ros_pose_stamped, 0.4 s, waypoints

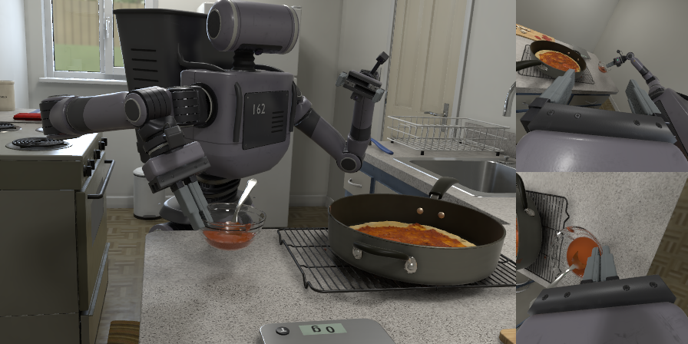R 393 -571 1009, 52 7 -85, -32 -91 -27, 6. L 370 85 1205, 27 -96 -7, -90 -27 34, 94. Camera 907 -1187 1280, -54 81 -23, 83 56 5
right_pose: {position: {x: 0.3929, y: -0.5705, z: 1.0092}, orientation: {x: -0.942, y: 0.196, z: -0.255, w: 0.092}}
right_gripper: {position: 0.0058}
left_pose: {position: {x: 0.3699, y: 0.0851, z: 1.2047}, orientation: {x: 0.651, y: -0.334, z: 0.462, w: 0.502}}
left_gripper: {position: 0.0940}

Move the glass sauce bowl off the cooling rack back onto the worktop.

right_pose: {position: {x: 0.3816, y: -0.6509, z: 1.0015}, orientation: {x: -0.925, y: 0.263, z: -0.262, w: 0.076}}
right_gripper: {position: 0.0005}
left_pose: {position: {x: 0.3700, y: 0.0854, z: 1.2047}, orientation: {x: 0.651, y: -0.334, z: 0.462, w: 0.502}}
